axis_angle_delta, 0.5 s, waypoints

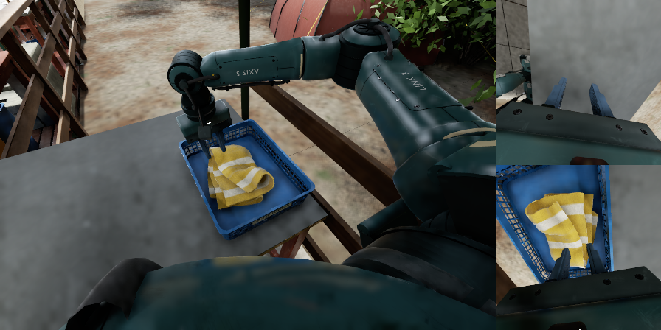R 480 -141 933, 0 -13 -99, -1 99 -13, 32. L 375 398 1014, 18 -1 -98, 98 0 18, 44. Base. Head -28 48. Camera 99 -37 1302, 59 -31 -74, -47 -88 0

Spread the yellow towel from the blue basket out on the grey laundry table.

right position: -2.2 -1.6 1.5; rotation: 1.00 0.04 0.01 6.8
base: 0.0 0.0 0.0
head: 0.1 0.0
